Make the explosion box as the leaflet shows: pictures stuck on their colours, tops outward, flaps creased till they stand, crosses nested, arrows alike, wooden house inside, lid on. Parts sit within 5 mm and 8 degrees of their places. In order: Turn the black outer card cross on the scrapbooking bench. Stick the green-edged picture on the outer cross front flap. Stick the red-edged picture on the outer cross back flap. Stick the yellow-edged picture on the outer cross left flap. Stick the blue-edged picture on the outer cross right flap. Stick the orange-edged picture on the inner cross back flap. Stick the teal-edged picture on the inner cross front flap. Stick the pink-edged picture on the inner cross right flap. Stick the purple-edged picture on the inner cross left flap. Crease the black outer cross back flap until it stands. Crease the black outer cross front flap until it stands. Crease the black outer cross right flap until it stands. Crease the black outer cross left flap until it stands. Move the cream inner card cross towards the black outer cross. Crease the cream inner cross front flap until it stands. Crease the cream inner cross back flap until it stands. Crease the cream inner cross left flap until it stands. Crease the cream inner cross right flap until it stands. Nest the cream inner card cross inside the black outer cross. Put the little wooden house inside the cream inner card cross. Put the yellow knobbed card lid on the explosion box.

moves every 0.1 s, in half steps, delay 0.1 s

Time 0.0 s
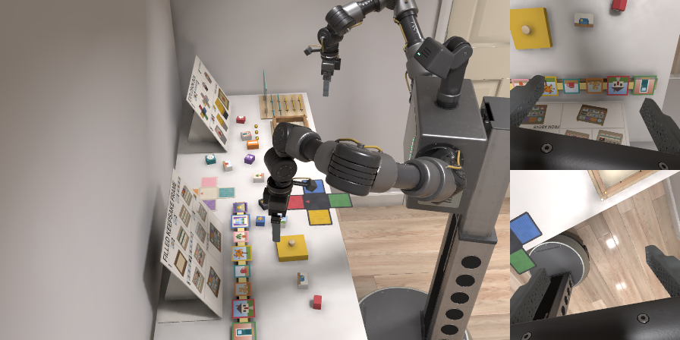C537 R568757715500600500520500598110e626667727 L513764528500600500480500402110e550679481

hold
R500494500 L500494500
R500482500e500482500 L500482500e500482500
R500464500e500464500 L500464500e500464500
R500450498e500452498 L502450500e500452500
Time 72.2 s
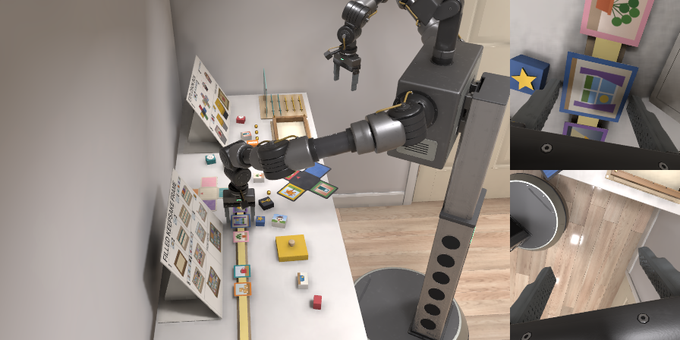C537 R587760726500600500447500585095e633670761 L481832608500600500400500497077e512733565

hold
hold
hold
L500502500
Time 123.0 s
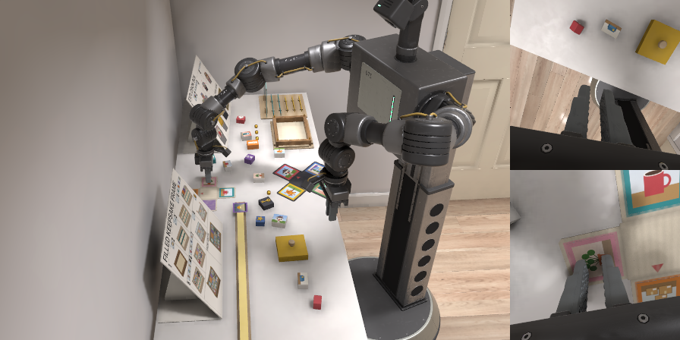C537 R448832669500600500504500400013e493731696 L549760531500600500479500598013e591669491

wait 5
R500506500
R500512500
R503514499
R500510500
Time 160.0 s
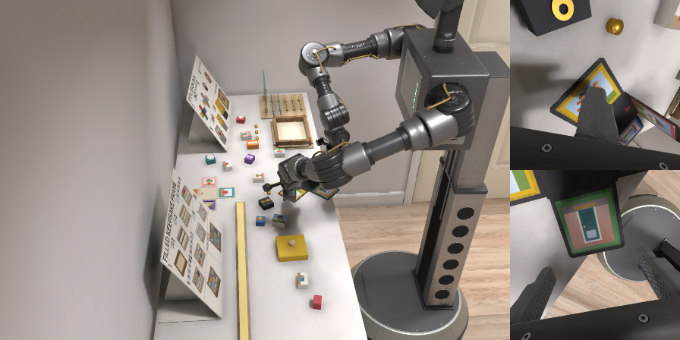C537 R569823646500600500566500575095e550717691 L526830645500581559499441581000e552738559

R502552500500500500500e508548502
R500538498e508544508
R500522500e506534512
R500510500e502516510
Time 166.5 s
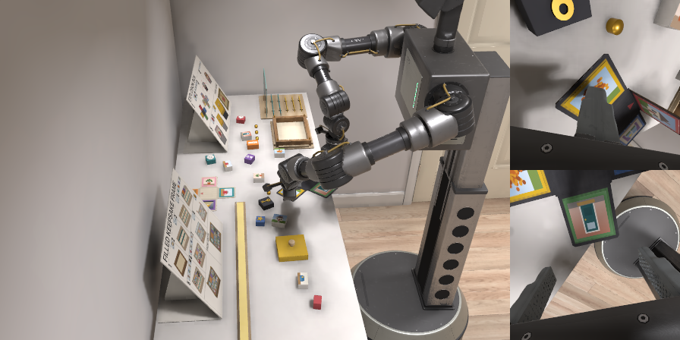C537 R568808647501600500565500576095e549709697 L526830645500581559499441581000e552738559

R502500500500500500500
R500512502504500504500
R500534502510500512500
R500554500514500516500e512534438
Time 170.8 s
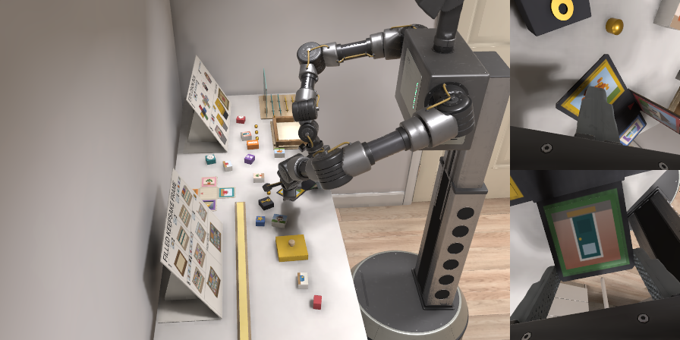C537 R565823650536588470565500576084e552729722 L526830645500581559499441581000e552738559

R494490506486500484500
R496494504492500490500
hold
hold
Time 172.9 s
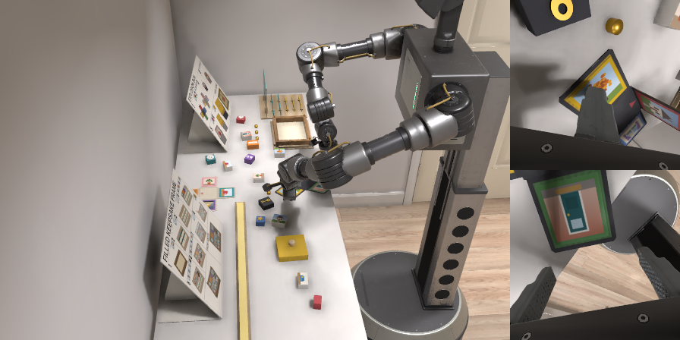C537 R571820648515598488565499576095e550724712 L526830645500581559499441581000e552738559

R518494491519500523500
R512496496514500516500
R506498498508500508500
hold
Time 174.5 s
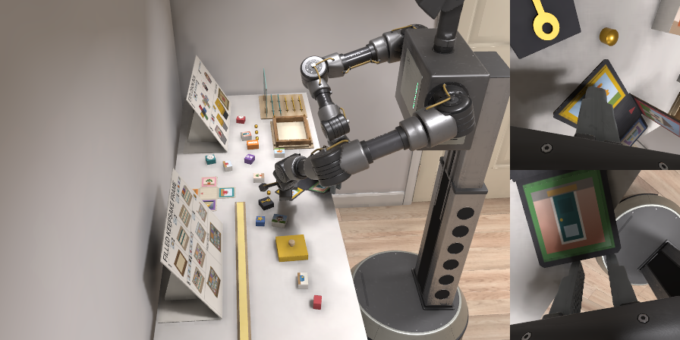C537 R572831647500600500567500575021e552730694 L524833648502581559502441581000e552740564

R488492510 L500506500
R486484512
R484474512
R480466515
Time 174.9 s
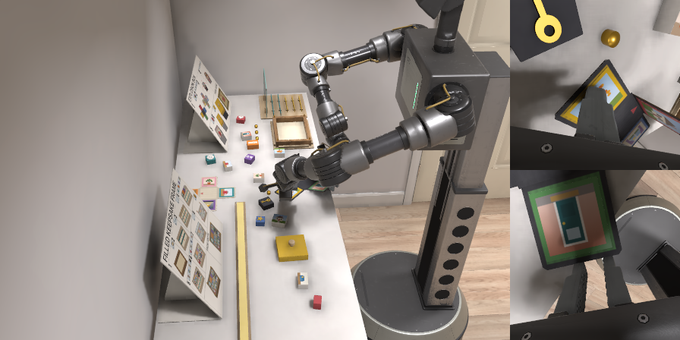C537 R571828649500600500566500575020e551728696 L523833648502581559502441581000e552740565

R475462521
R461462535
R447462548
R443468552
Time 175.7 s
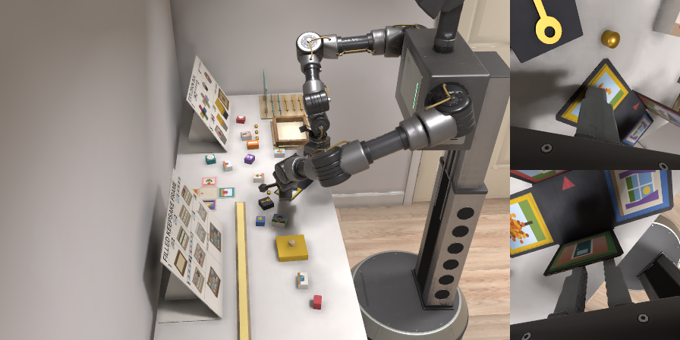C537 R554817663500600500566500575020e549715714 L523833648501581559502441581000e552740564

R455536541e505514528
R467540531e505518518
R477536523e504520512
R486526512e502514502
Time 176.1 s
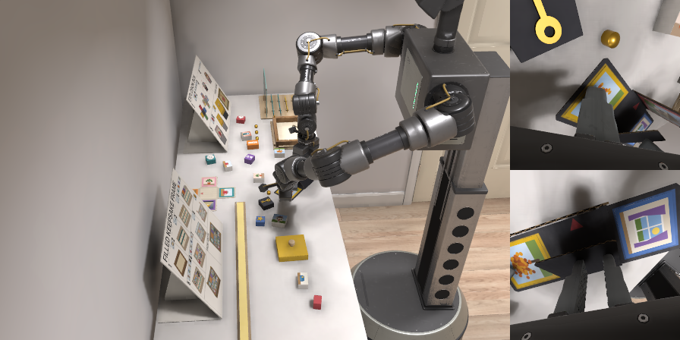C537 R544824672500600500566500575020e550718720 L523833648502581559502441581000e552740564

R492516506e502510504
Re500504498
hold
hold
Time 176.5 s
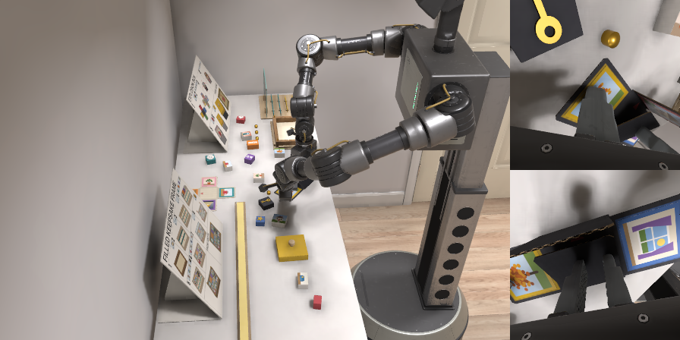C537 R543827673500600500566500575020e550720721 L523833648502581559502441581000e552740564

hold
hold
hold
hold
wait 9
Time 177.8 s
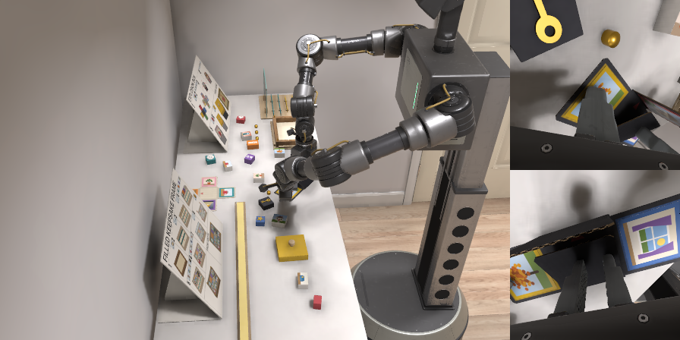C537 R543827673500600500566500575020e550720721 L523833648502581559502441581000e552740564

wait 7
R498500502
hold
hold
R498502500
hold
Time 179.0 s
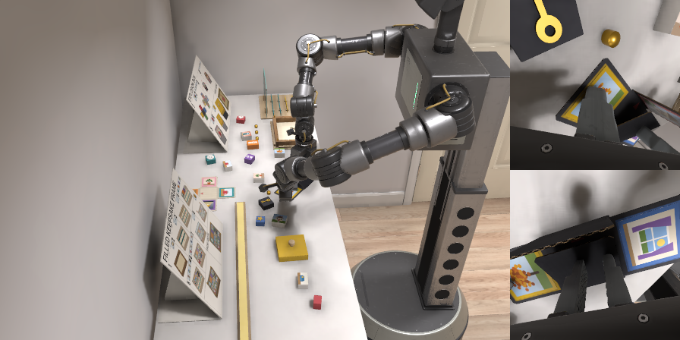C537 R543827673500600500566500575020e550720721 L523833648502581559502441581000e552740564

hold
R500500500
hold
hold
hold
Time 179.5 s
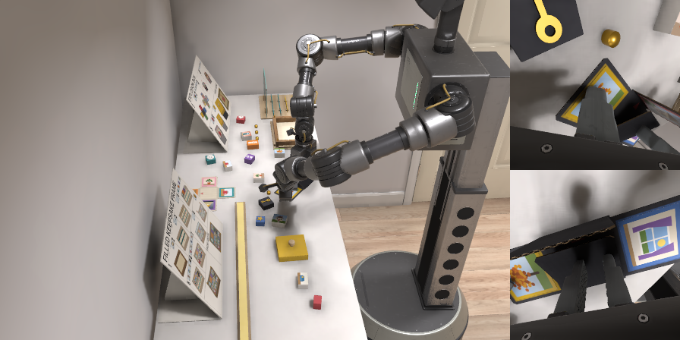C537 R543827673500600500566500575020e550720721 L523833648502581559502441581000e552740564

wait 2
R488500506500492500500
R478500511500484500500
R482500509500486500500
hold
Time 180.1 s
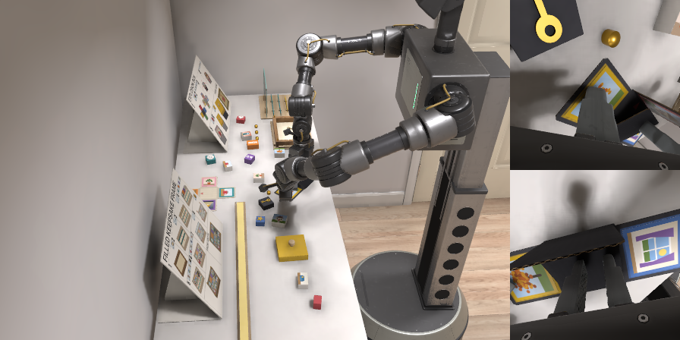C537 R541827674500600500562500578020e550719721 L523833648502581559502441581000e552740564

hold
hold
hold
hold
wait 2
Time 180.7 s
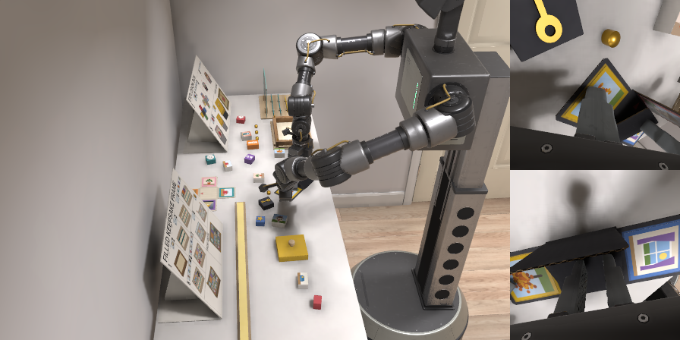C537 R540827675500600500560500580020e550719721 L523833648502581559502441581000e552740564

hold
hold
hold
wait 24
R500498500
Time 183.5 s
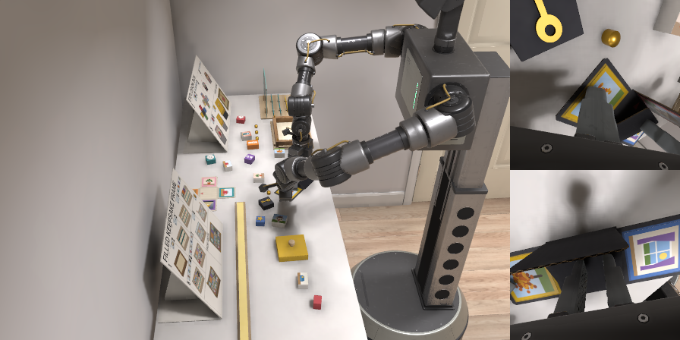C537 R540827675500600500560500580020e550719721 L523833648502581559502441581000e552740564

R504484496
R512466492
R520450483
R525444479
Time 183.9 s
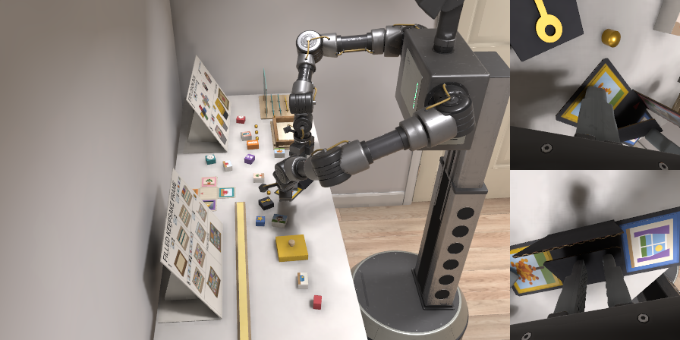C537 R542822673500600500560500580020e550716721 L523833648502581559502441581000e552740564

R520454483506500508500
R510470494512500514500
R502476498515500518500
R500480498513500518500
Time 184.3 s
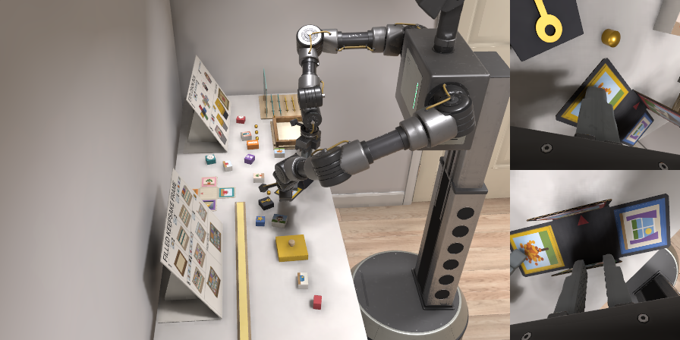C537 R545813671493600505560500580020e549710717 L523833648502581559502441581000e552740564

R500490498508500512500
R502502500
R504510500
R508512494
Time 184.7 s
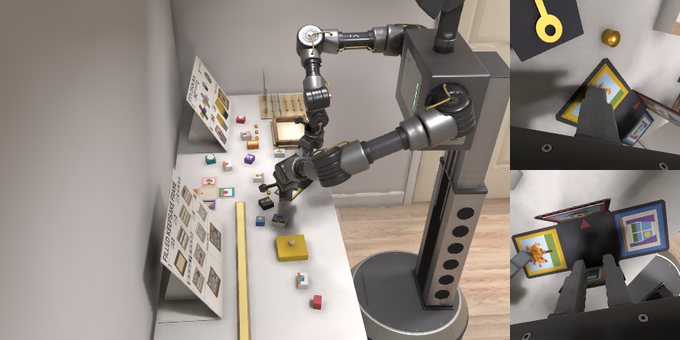C537 R545812670486598510560500580020e548707712 L523833648502581559502441581000e552740564

R522508483
R531502475
R525500479
R512498490 L502504502
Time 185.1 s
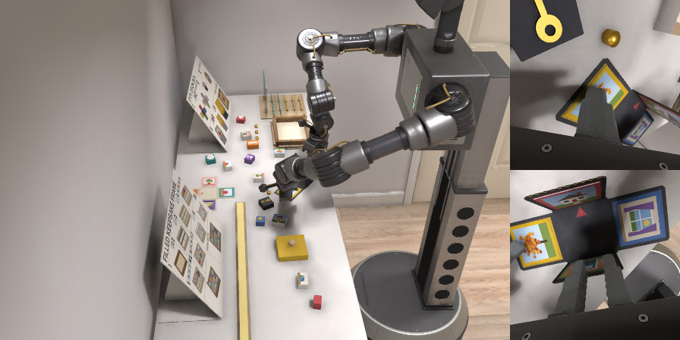C537 R550813667486598510560500580020e548709708 L523833648502581559502441581000e552740564

R502486500 L502492502
R498474502 L502480502
R498478502 L500480500
L500490498
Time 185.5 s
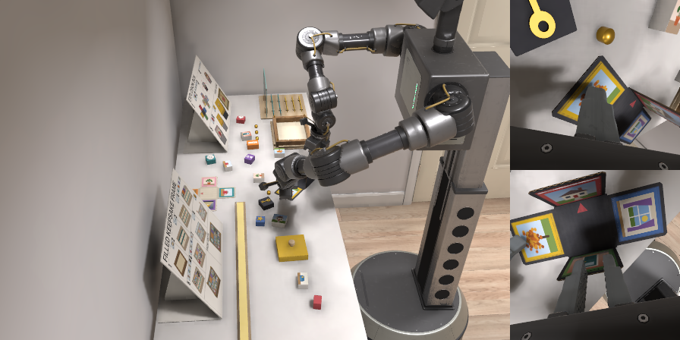C537 R550810666486598510560500580020e548707707 L523830648502581559502441581000e552739564

hold
hold
hold
R518502487496500494500 L500504500500496500500
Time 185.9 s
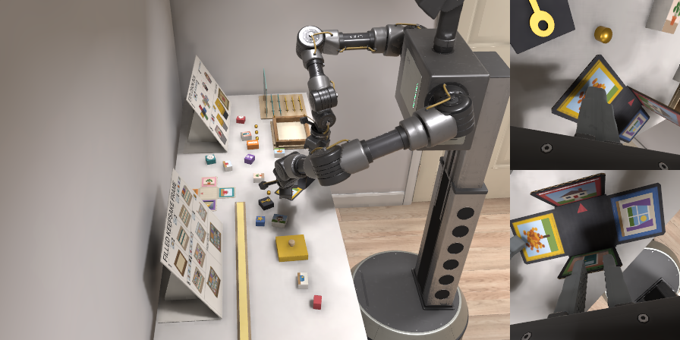C537 R551809666486599510560500580020e548706707 L523830648502581559502441581000e552738563

R537506473492500486500 L500506500498492500500
R551518461487500480500 L500508500498490500500
R555528458485500480500 L498508500500490500500
R537538473490500486500 L498506500500492500500
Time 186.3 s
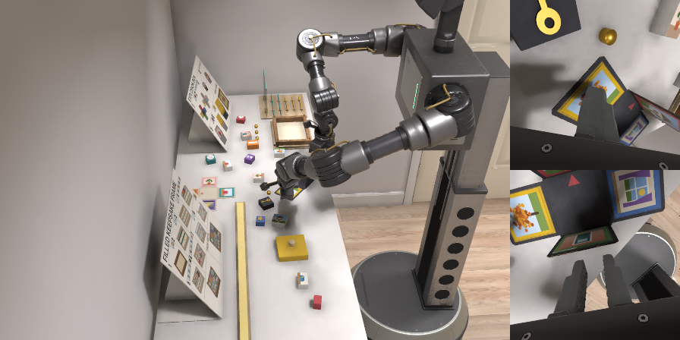C537 R558812660496600504560499580020e548709707 L523831648499581558498442581000e552739563

R516540490 L500504500
R502528498 L500508500
R496508504 L502514500
R471492523 L502510500
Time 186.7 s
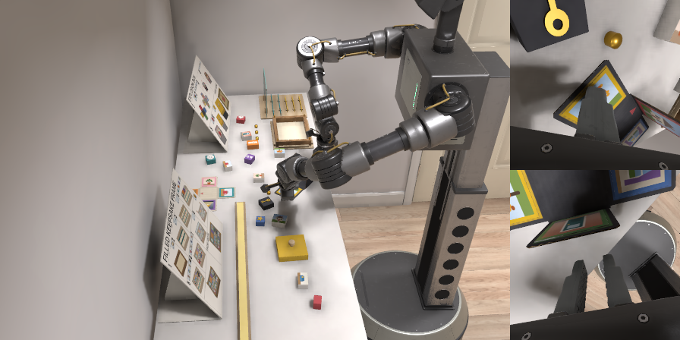C537 R562818658500600501560499580020e549716707 L523833648497581558496442581000e553741563

R443488544
R433496552
R435510550
R443524542
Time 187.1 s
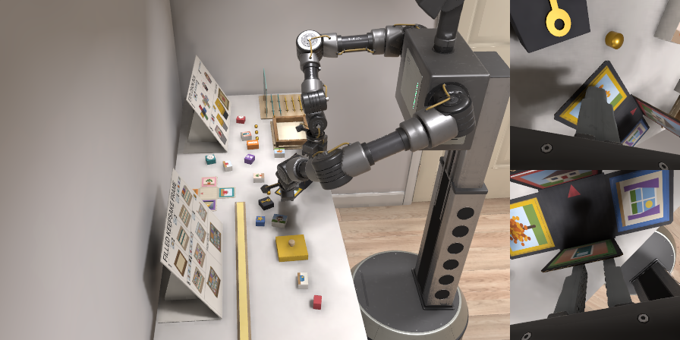C537 R553817665500600501560499580020e549714715 L523833648497581559496441581000e553741563

R453534535
R465538529
R475536521
R484526510
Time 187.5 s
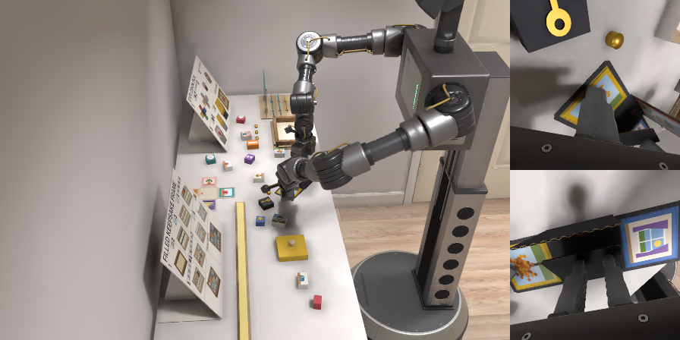C537 R542824673501600501560499580020e550717721 L523833648497581559496441581000e553741563

R490516504
hold
hold
hold
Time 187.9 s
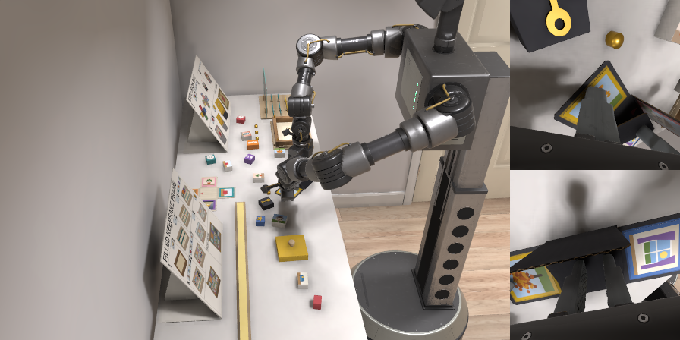C537 R540827674500600501560499580020e550720721 L523833648497581559496441581000e553741563

hold
hold
hold
hold
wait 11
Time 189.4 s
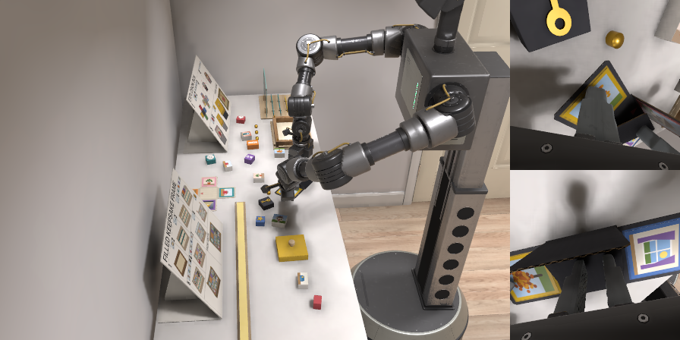C537 R540827674500600501560499580020e550720721 L523833648497581558496441581000e553741563

hold
hold
hold
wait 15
R500498500
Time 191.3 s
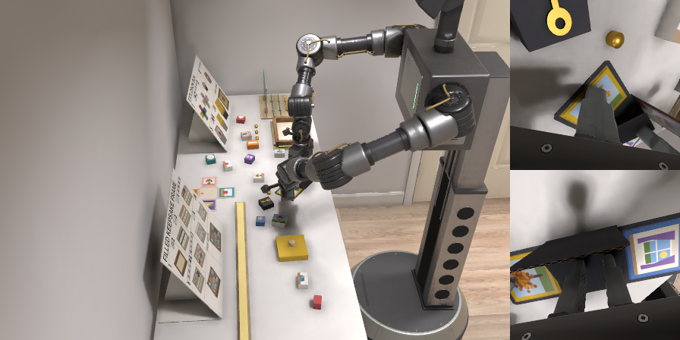C537 R540827674500600501560499580020e550720721 L523833648497581558496441581000e553741563

R504484498
R510466492
R520450485
R525444479e496458494
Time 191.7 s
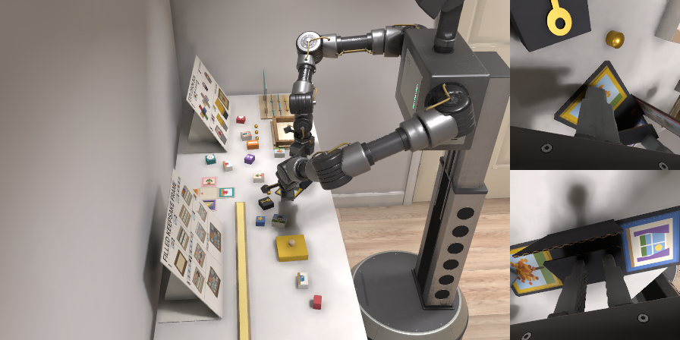C537 R542822673500600501560499580020e550717721 L523833648497581558496442581000e553741563

R520454485504500508500e495462480
R508468492510500516500e493468464
R504478498515500518500
R502480498514500518500
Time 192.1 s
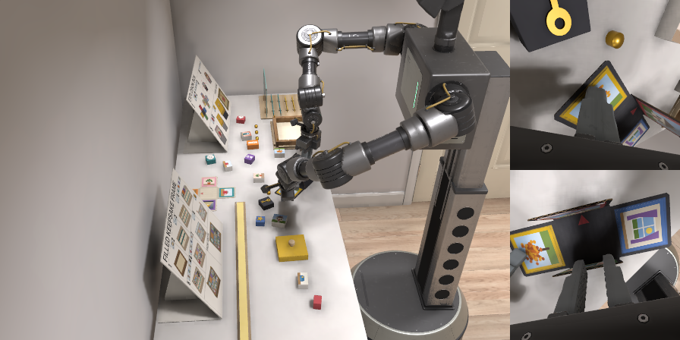C537 R545813670493600505560500580020e549710718 L523833648497581559496441581000e553741563

hold
R500502500504500504500
R504510500
R508512494
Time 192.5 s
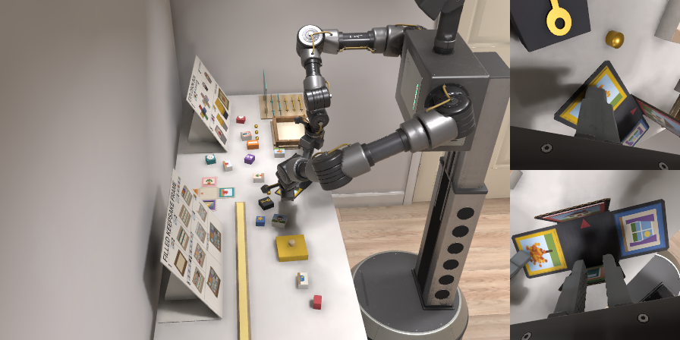C537 R546812670486598511560500580020e548707711 L523833648497581558496441581000e553741562

R520508483
R531504475
R525502479
R512498490 L500504500
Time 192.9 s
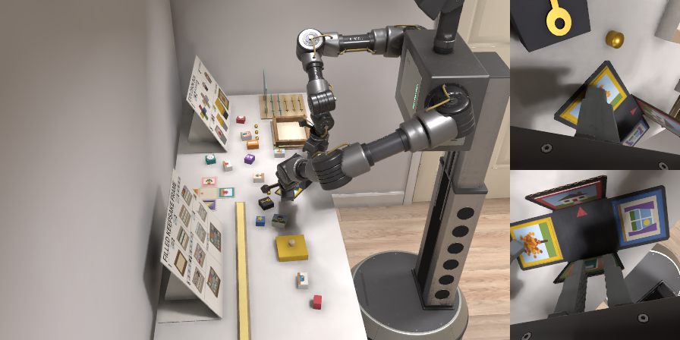C537 R551813667486598511560500580020e548709707 L523833648497581558496441581000e553741562

R502484500 L500492500
R498472502 L500480500
R500478502 L500480502
hold
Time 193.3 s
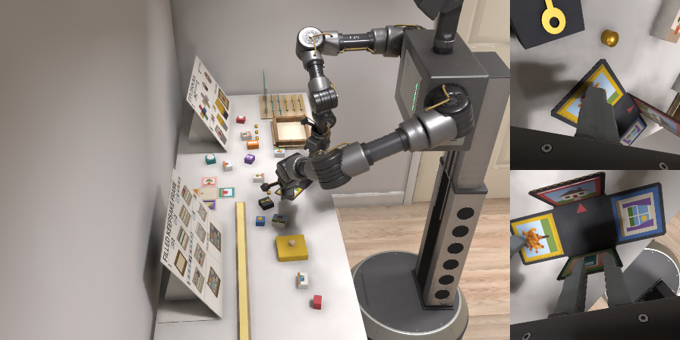C537 R551809666486598511560500580020e548707706 L523831648497581558496442581000e552740562

hold
R498500500
hold
R500500502498508500540 L500490500
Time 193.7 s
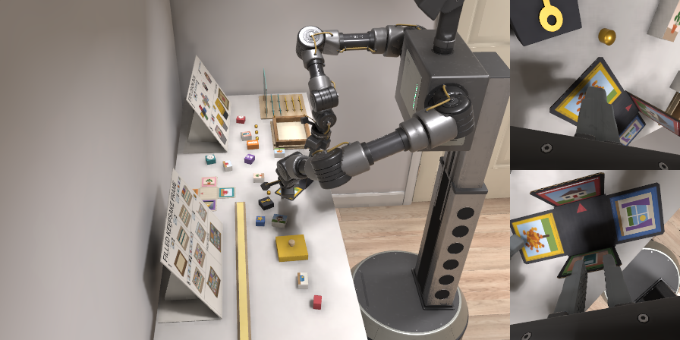C537 R551809666486598511560500580020e548706707 L523830648497581558496442581000e552740562

R502500504496524502540 L500470500
R504498510492546504540 L500450496498494490540e492462492
R504498514490566504540 L500438492495480474540e488452496
R505500518488580504540 L500436490491468458540
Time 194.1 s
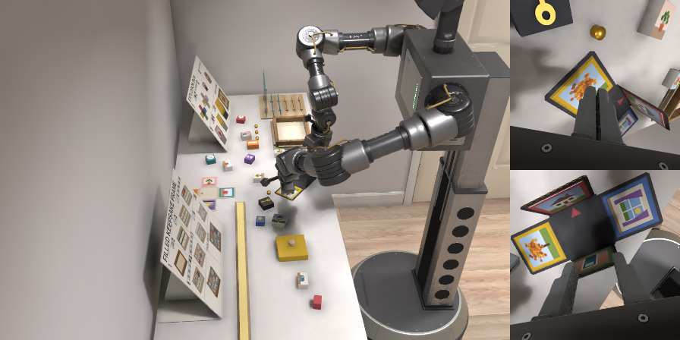C537 R551809667487599510573503568041e548707709 L523825647498582558493442581001e551736560

R507502520486590506540 L502446486484460446540
R507500520486594506500 L500452484480454443540
R507500520486596506500e503504530 L500452484476452441540
R507500520488596506500e501488520 L502456484474456447537
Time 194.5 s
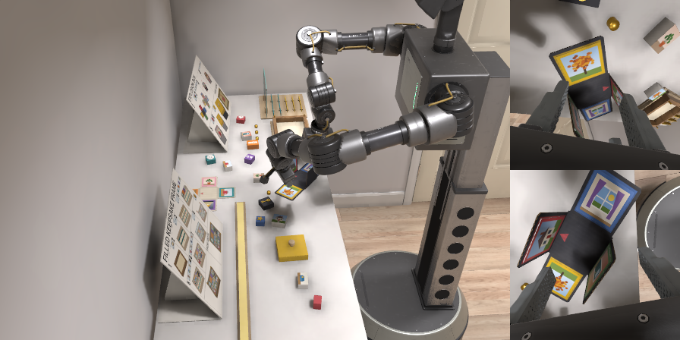C537 R553809672489599508599511504096e549710716 L523812644514585550448463577066e549727563

R507500520488596506500e503492520 L502460486477460453500
R509500520488596504500e503502532 L504470488481468463500
R507500520488596504500 L502478492485478474500
R507500520490596504500 L500488496490488484500
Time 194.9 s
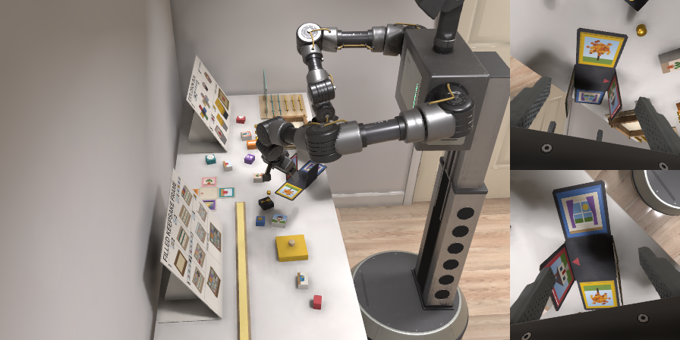C537 R554809676491599507578511438096e549709721 L523804641528586543422494562096e547722570

R507500520490596502500
R507500520490596502500
R507500520490598502500
R507500520492598502500e507500524
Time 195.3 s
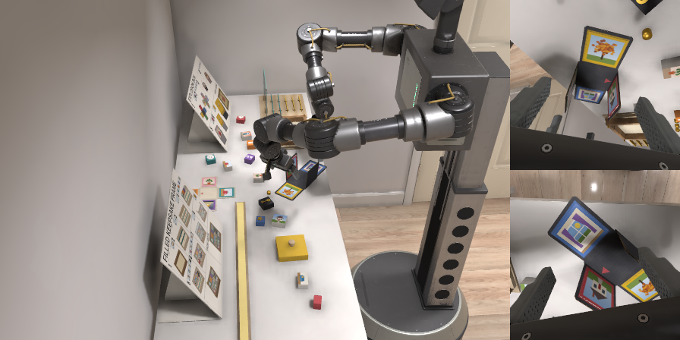C537 R555809680493600505520506402096e551712728 L523803641531585542420500560096e546721573

R507500520492596502500e504482514
R507498520492596502500e505480518
R507498520492596502500
R507500520494596500500
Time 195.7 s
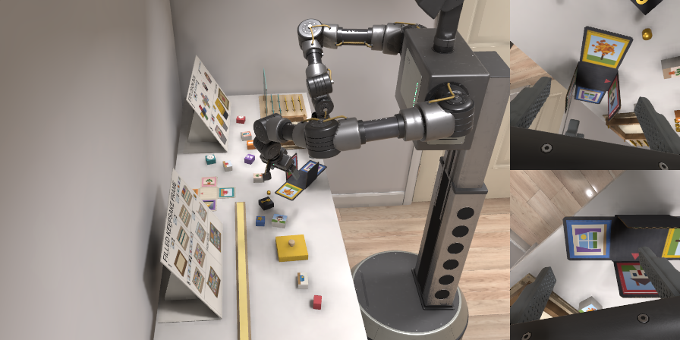C537 R556809684494600503452500412096e552710733 L523803641531586542420500560096e546721573

R507500520494596500500
R507500520494598500500
R507500520496598498500
R507500520496596498500e511506526
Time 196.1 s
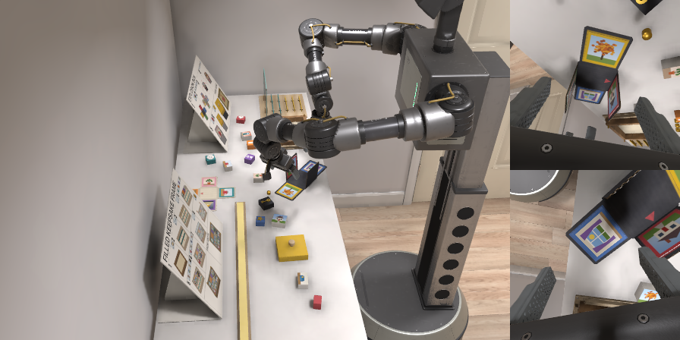C537 R558809688496600502407497464096e554712739 L523803641531586542420500560096e546721573

R507500520496596498500e511500526
R507500520496590498500
R506500516498580498500
R506500514498566498500
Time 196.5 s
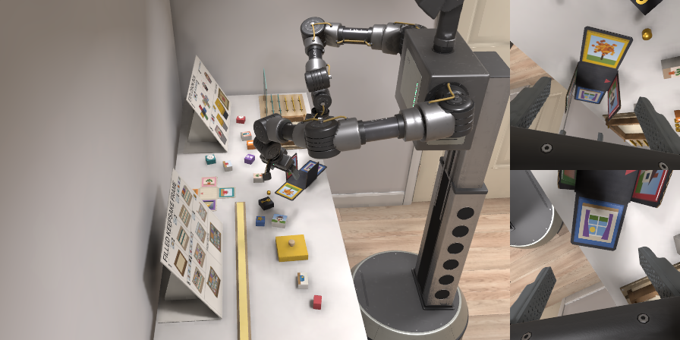C537 R559809692499600501404499530096e556713745 L523803641531586542420500560096e546721573

R504500510498554500500
R502498506500534500500
R500498502500514500500
R500500500
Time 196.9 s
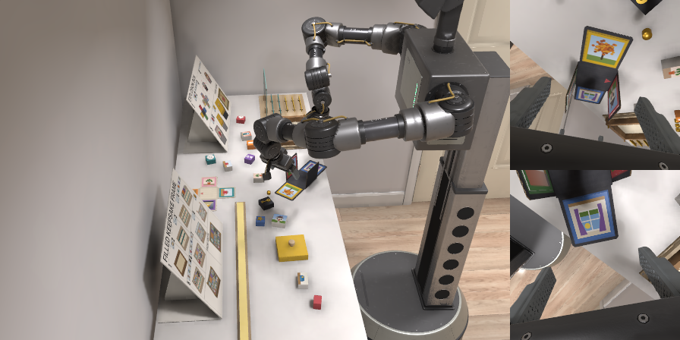C537 R560808694500600500419499559096e558714748 L523803641531586542420500560096e546721573

R500500500500500500500
hold
R500504500
R502524500
R502548500500500498500
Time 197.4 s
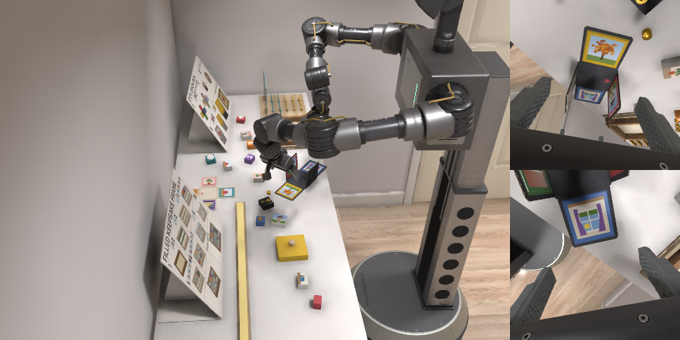C537 R559809694500600500420499560096e558715749 L523803641531586542420500560096e546721573

R502564500
R502572500e506550496
R502570502e506544494
R500564502
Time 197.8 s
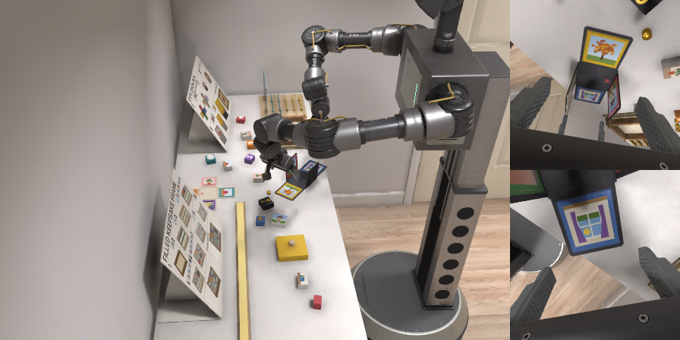C537 R560821694501600500420500560096e559724748 L523803641531586542420500560096e546721573

R500556500 L502500500
R500546500
R500530500
R502516498
